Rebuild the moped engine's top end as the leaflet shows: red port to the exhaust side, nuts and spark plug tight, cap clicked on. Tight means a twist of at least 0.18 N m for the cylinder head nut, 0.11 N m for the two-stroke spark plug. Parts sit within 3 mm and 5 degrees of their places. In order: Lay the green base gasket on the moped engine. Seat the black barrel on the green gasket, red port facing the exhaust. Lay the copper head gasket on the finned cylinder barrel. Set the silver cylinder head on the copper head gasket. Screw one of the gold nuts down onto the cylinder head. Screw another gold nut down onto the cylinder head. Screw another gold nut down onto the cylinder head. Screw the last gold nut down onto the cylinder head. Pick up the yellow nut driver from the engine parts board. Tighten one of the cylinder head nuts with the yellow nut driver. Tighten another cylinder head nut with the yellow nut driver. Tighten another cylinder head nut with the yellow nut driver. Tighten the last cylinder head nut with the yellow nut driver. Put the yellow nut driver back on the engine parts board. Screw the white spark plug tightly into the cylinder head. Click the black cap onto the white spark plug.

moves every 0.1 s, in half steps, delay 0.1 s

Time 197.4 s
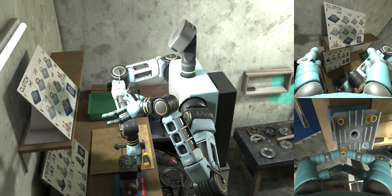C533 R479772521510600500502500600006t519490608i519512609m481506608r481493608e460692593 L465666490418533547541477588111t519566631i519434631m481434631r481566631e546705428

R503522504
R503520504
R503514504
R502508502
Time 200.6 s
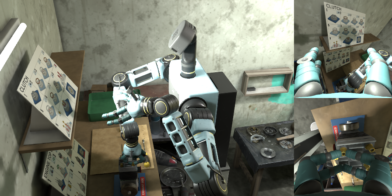C533 R475776526503600509404500528006t519490609i519512609m481505608r481493608e461704595 L465666490418533547541477588111t519566631i519434631m481434631r481566631e546705428

R518498487500652500500e505526507
R513498490500610500500
R507498495500562500500
hold
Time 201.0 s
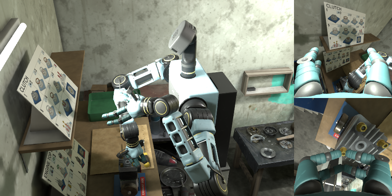C533 R478776524509600505450500586006t519490609i519512609m481505608r481493608e462708596 L465666490418533547541477588111t519566631i519434631m481434631r481566631e546705428

hold
hold
hold
R501494506500492502500t500501499i500498498m500498499r500502499
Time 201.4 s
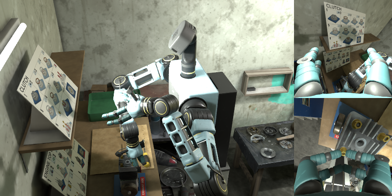C533 R478776524509599504455500589006t519490609i519512609m481505608r481493608e462708596 L465666490418533547541477588111t519566631i519434631m481434631r481566631e546705428

R499490508500476502500t500499500i500500501m500499500r500499500
R494488513500436500500t500498500i500502500m500502500r500498500
R490492518500394500500t500496500i500505500m500504500r500496500
R484496518500364500500m500505500e495474493
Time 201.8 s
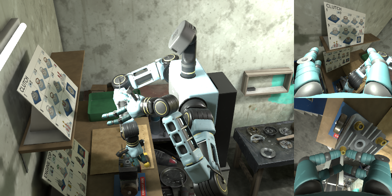C533 R478774525508600506438500578009t519488609i519513610m481506609r481491608e461707596 L465666490418533547541477588111t519566631i519434631m481434631r481566631e546705428

R482498515500350500500t500498500i500501500m500507500r500495500e495470491
R477498507500346500500e495470493
R476500503500344500500e497474490
R475500498500344500500e497474492
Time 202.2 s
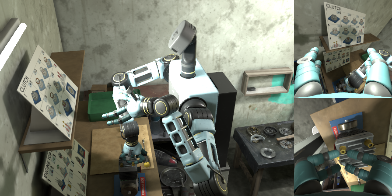C533 R474774527501600510400500507014t519485609i519515609m481513609r481487608e461703595 L465666490418533547541477588111t519566631i519434631m481434631r481566631e546705428

R479500495500344500500r500499501e497478494
R480498489500344500500e497474494
R484498486500344500500
R489498481500344500500m500501500
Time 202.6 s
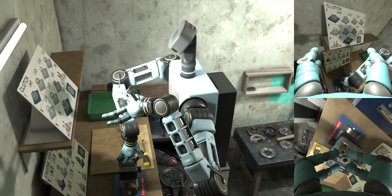C533 R470774525493600507430500428014t519485609i519515609m481514609r481486609e460699594 L465666490418533547541477588111t519566631i519434631m481434631r481566631e546705428

R495500479500344500500
R501500476500344500500e499486496
R505498477500344500500e499480494
R509498478500344500500
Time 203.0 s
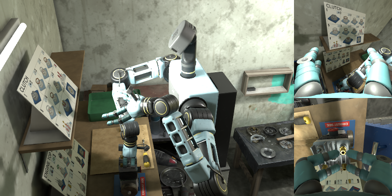C533 R469774521491600499511500401014t519485609i519515609m481515609r481486609e460696593 L465666490418533547541477588111t519566631i519434631m481434631r481566631e546705428

R514498482500344500500
R518498485498344500500
R523500489498344500500e500496500
R525500494498344500500e500492498
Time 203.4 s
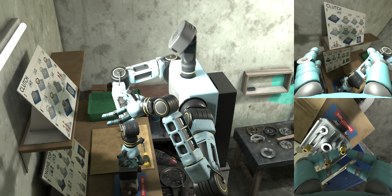C533 R471774518495600492583500444014t519485609i519515609m481515609r481486609e460694593 L465666490418533547541477588111t519566631i519434631m481434631r481566631e546705428

R526500498500344500500
R527498504500344500500
R525498508500344500500
R524498515498344500500e500500500
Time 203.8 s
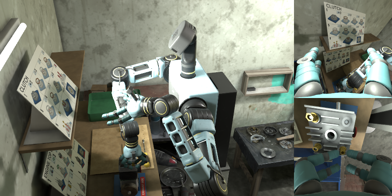C533 R475774517503600491596500528014t519485609i519515609m481515609r481486609e460693593 L465666490418533547541477588111t519566631i519434631m481434631r481566631e546705428

R521500519498350500500e500498500
R514500516500392500500
R508500511500438500500
hold
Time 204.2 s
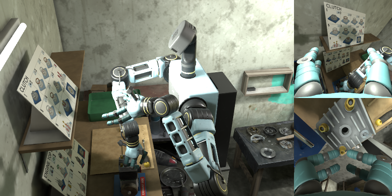C533 R478774519508600495551500586014t519485609i519515609m481515609r481486609e460693593 L465666490418533547541477588111t519566631i519434631m481434631r481566631e546705428

hold
hold
hold
Rt500505500i500495500m500495500r500505500
hold
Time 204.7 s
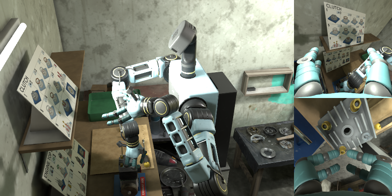C533 R478774520509600496545500589013t519486609i519515609m481515609r481486609e460693593 L465666490418533547541477588111t519566631i519434631m481434631r481566631e546705428

Rt500505500i500495500r500505500
Rt500499500i500495500m500495501r500505500
Ri500499499m500495500r500505499
Ri500500499m500495500r500505500
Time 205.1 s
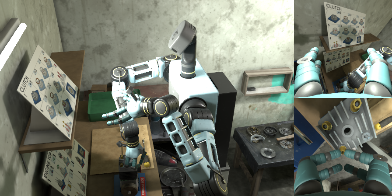C533 R478774519509600496545500589006t519489610i519510610m481509609r481492609e460693593 L465666490418533547541477588111t519566631i519434631m481434631r481566631e546705428

Rt500503498i500497497m500498498r500502498
Rt500505498i500495497m500498497r500503497
R498500498500528500500t500504498
R493498491500574500500m500497498
R488500488500618500500e500498500
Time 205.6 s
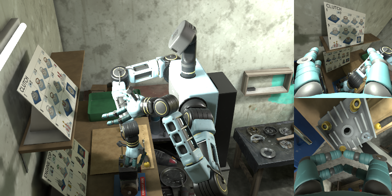C533 R478774519508600496548500588001t519491608i519508608m481507608r481494608e460693593 L465666490418533547541477588111t519566631i519434631m481434631r481566631e546705428

R482500486500646500500
R478500491500656500500i500496498m500497498r500503498
R475500496498658500500
R476500501498658500500t500502499i500495497m500496497r500504497e500500500
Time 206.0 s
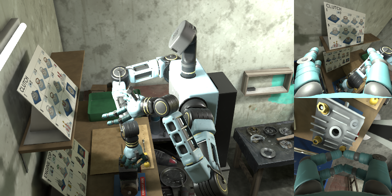C533 R476774517503600492594500535001t519491608i519508608m481507608r481494608e460693592 L465666490418533547541477588111t519566631i519434631m481434631r481566631e546705428

R475500508498658500500t500503499i500494497m500495497r500505497e500498500
R478502513500658500500i500493496m500495496r500505496
R481502519500660500500t500504498m500494496r500506496
R485502522500660500500i500492495
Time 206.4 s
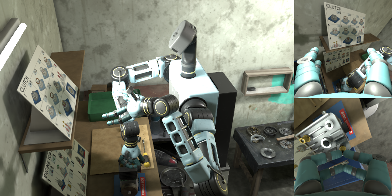C533 R471774517495600492586500449001t519491608i519508608m481506608r481495608e460693593 L465666490418533547541477588111t519566631i519434631m481434631r481566631e546705428

R490502526500660500500t500505497i500491494m500493495r500507495e502512498
R496502527500658500500e502510498
R500502528500658502500i500490493m500492494r500508494
R506502527500658502500
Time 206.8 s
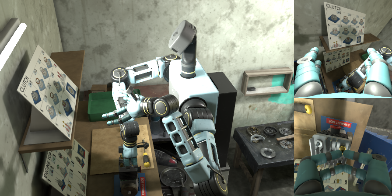C533 R469774521491600499514500401001t519491608i519508608m481506608r481495608e460695593 L465666490418533547541477588111t519566631i519434631m481434631r481566631e546705428

R512502527500658500500t500506496i500489492m500491493r500509493
R518502524500660500500e503524504
R523502521500660500500t500507495i500488491m500490492r500510492e503520504
R526502514502660500500e503518504
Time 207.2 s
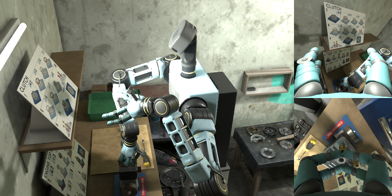C533 R470774525493600506432500426001t519491608i519508608m481506608r481495607e460698594 L465666490418533547541477588111t519566631i519434631m481434631r481566631e546705428

R528502510500658500500
R529502504500658500500
R528502498500658500500
R527502492502660498500e506528501
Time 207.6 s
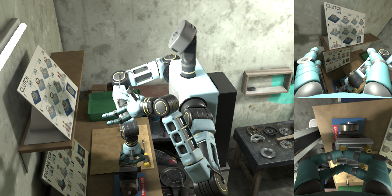C533 R474774527500600509400500506000t519491608i519508608m481506608r481495607e460702595 L465666490418533547541477588111t519566631i519434631m481434631r481566631e546705428

R524502486500660498500
R520502487500632498500
R513502490500584500500
hold
